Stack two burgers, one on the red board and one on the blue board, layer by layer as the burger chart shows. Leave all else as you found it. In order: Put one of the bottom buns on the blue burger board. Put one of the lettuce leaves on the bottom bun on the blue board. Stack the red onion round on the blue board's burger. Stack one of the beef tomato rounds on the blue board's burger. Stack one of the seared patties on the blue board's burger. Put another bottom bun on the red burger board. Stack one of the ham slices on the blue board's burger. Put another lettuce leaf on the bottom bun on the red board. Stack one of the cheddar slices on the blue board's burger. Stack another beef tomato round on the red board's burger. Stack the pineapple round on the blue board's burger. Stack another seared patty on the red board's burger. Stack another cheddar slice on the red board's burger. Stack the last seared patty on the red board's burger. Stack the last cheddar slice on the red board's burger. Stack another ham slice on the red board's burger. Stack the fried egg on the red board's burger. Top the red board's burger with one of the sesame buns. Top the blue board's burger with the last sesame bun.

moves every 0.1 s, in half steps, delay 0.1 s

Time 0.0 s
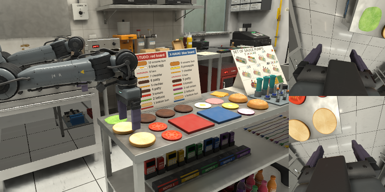C517 R484583433500600500549500413094e396537413 L420576525500600500549500413094e331539517

hold
R500494500 L500494500
R500480500e500482500 L500480500e500482500
R500464500e500464500 L500464500e500464500
R502454500e500456500 L502454500e500456500
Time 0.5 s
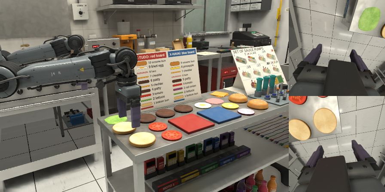C517 R484580433500600500549500413094e396536414 L420572525500600500549500413094e332537517

R500452500e500458500 L500452500e502458500
R500458500e500460500 L500456500e500460500
R500470500e500460500 L500470500e498462500
Re500474500 Le498476500
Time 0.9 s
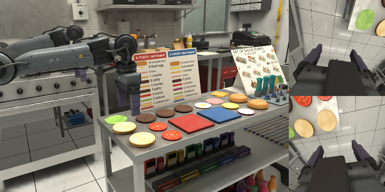C517 R484570433500600500549500413094e396524414 L420562525500600500549500413094e332526517

hold
hold
hold
hold
hold
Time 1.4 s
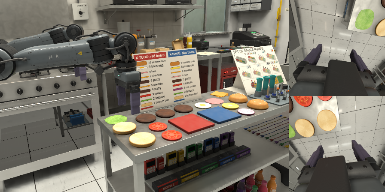C517 R484570433500600500549500413094e396523413 L420562525500600500549500413094e331525517

hold
Le499500510
hold
hold
hold
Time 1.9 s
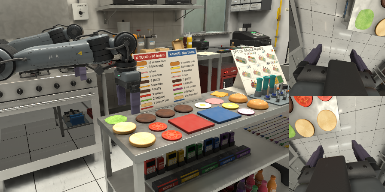C517 R484570433500600500549500413094e396523413 L420562525500600500549500413094e331525518

hold
R479504495e483506487 L481504510
R455510489e460514478 L458510520
R426518483e438520470 L431518530
R408520481e418522465 L418520539
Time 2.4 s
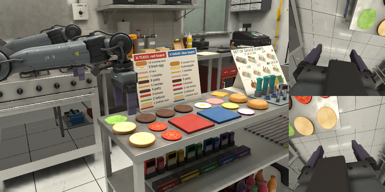C517 R479570432500600500549500413094e391525411 L416563528500600500549500413094e327526518

R401522477 L410522545
R401524477 L408522545
R401522477 L408522545
R399522476 L408522547
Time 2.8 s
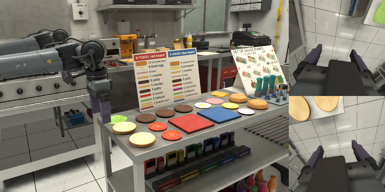C517 R455576427500600500549500413094e366529402 L394568538500600500549500413094e305529515

R401522477 L408522545
R405522478 L406524544
R424518481 L408524545
R448512487 L408522545
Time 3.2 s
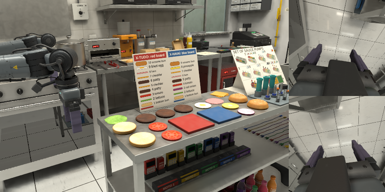C517 R436580422500600500549500413094e349527398 L376573548500600500549500413094e294528510

R475504494 L410522545
R492502498 L410522545
L410522545
L414520544
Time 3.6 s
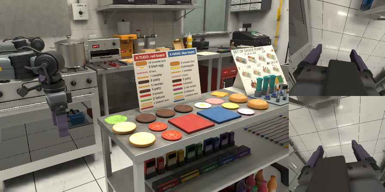C517 R428581421500600500549500413094e342525397 L355578558500600500549499413094e287525498

L431516534
L453512523
L476506513
L493502504
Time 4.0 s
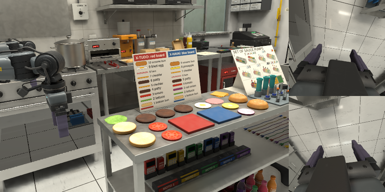C517 R429581420500600500549500413094e342525397 L339581566500600500549500413094e290523490

hold
hold
hold
hold
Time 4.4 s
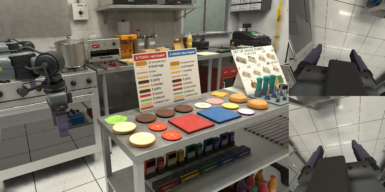C517 R429581421500600500549500413094e342525397 L339581566500600500549500413094e290523490

Le489500510
hold
Le489500510
hold
